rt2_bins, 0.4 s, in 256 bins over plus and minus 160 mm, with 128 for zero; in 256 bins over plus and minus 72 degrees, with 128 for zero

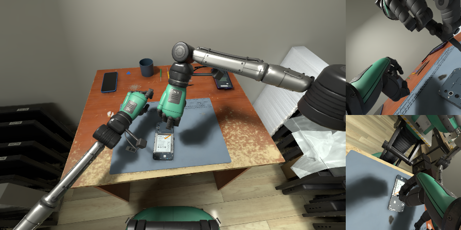R 430 -5 846, 9 8 -99, -97 24 -7, 0, tips 13 38 124, 21 48 122, 4 54 123, -9 33 67, -19 34 62. L 548 96 824, 73 -26 -63, -52 38 -76, 10, tips 17 -29 107, 18 -65 108, 6 -43 74, -10 -40 66, -21 -40 60. Base. Head 0 44. Camera 148 0 1259, 60 0 -80, 0 -100 0

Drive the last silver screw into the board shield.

0 128 128 129 128 128 128 254 128 128 128 128 128 128 128 128 128 128 128 128 128 128 128 128 128 128 128 128 128 228 128 128 128 128 128 128 128 128 128 128 128 128 128 128 128 128 128 128 128 128
